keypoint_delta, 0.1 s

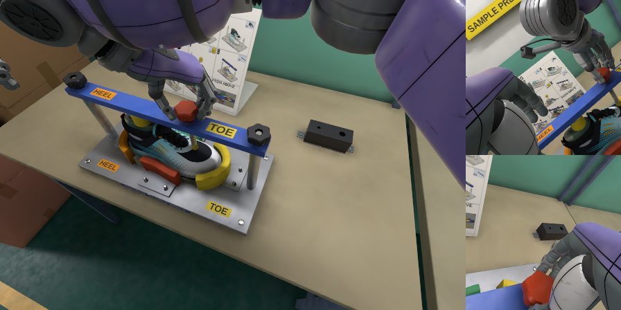R -86 269 296, 0 100 0, 91 0 41, 37, tips 13 21 124, 22 73 126, 3 72 125, -13 65 122. L -310 176 208, 19 94 28, -54 34 -77, 55, tips 15 -12 125, 21 -82 126, 4 -82 125, -13 -82 122. Base. Head 0 54. Camera 493, 0 81 58, 100 0 0

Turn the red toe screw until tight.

R501499501513500509488500491t508543482i499473492m501486495r501500500 L500500500503499504498502497t500500500i499499500m500499500r500500500 B500500500
